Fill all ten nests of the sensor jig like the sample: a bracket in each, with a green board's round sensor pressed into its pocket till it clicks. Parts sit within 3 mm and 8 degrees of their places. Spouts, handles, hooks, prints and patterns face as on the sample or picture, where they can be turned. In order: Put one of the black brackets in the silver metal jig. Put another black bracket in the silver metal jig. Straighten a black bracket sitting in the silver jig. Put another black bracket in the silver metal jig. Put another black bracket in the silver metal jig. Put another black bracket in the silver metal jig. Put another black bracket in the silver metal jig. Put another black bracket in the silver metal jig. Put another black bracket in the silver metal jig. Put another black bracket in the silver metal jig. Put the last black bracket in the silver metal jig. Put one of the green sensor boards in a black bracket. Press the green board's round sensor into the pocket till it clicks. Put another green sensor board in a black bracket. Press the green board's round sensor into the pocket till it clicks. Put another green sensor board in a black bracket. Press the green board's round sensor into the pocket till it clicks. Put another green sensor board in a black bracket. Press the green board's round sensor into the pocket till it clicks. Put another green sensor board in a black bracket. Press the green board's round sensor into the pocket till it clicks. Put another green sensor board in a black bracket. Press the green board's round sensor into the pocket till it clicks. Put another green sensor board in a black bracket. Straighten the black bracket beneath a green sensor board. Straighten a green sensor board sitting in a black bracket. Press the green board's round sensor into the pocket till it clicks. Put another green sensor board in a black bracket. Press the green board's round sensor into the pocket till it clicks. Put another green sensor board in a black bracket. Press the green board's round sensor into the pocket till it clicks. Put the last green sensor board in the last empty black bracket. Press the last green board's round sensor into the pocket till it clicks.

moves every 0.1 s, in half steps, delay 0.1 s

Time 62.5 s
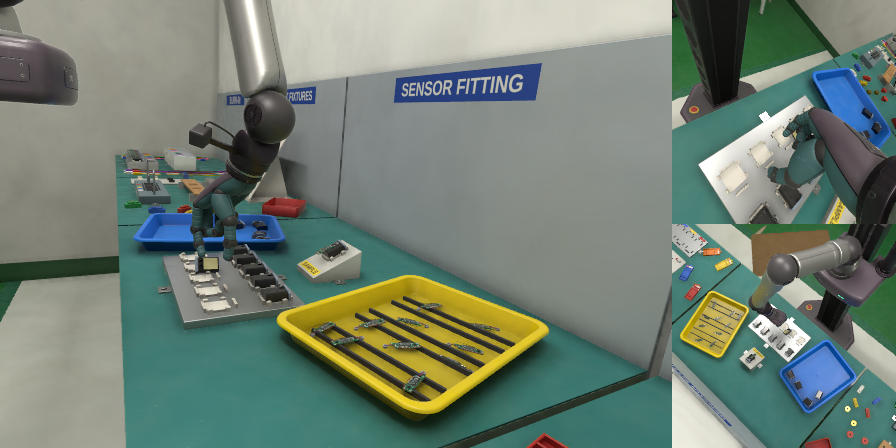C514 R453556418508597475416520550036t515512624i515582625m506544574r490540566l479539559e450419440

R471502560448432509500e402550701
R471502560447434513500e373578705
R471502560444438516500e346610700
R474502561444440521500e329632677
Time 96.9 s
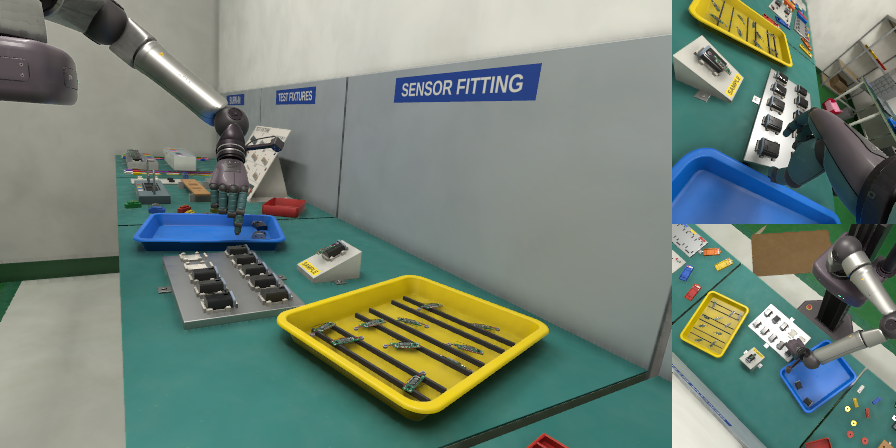C514 R454556473500600496520496402036t515512624i515582625m507544574r490540566l478539560e372458498

R520502663497524499500e570540498
R519506649497522499500e581546493
R513522608500516500500e574552492
R508536561
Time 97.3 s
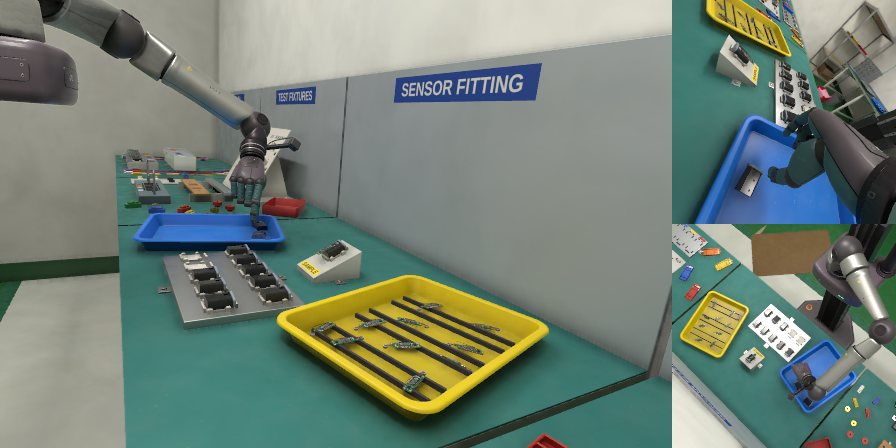C514 R457557497500600493508493401036t515512624i515582625m507544574r490540566l478539560e381463498

R503532525503504501500
R500518506503502501500
hold
hold
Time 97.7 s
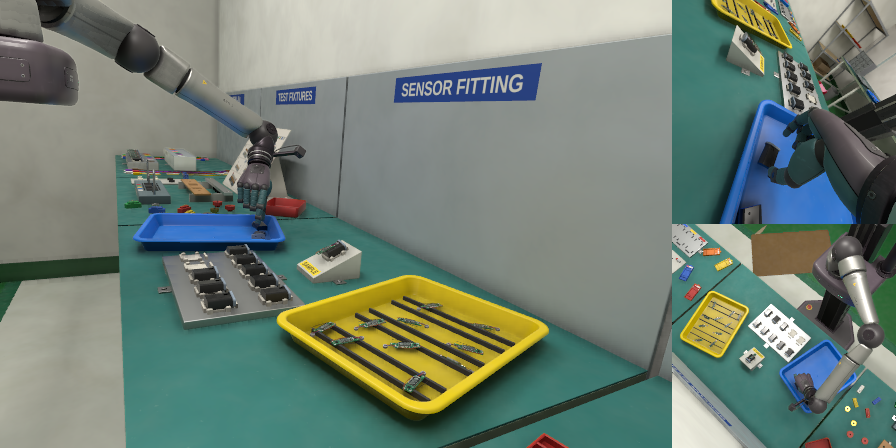C514 R458562505500600493504493400036t515512624i515582625m507544574r490540566l478539560e388469496

hold
R500516496
R500534494
R500546494
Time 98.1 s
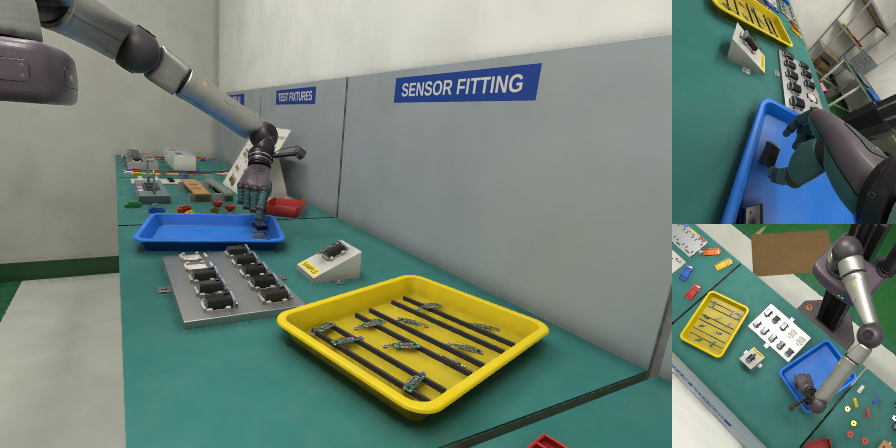C514 R458564505500600493504493400036t515512624i515582625m507544574r490540566l478539560e389471496

R500544494
R499530496
hold
hold
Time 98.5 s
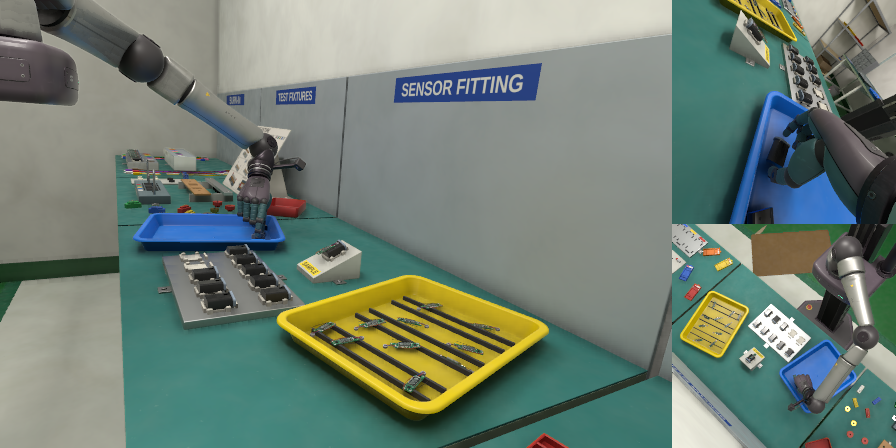C514 R458570505500600493504493400036t515512624i515582625m507544574r490540566l478539560e391475495

Rt500505500i500495500
R499498498
Rt500505500i500495500
Rt500504500i500495500
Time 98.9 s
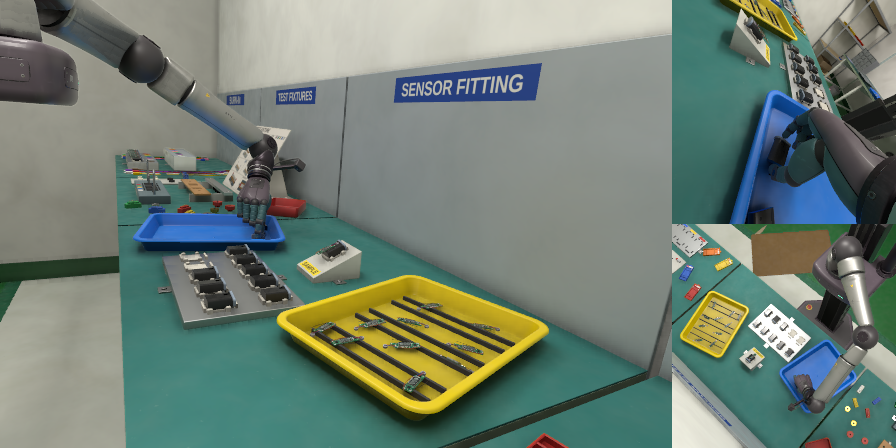C514 R458570505500600493504493400030t515516624i515578625m507544574r490540566l478539560e391475495

Rt500504500i500495500
Rt500504500i500495500
Rt500504500i500494500
Rt500502499i500497499
Rt500507499i501493499m500500498r500500498l501500498
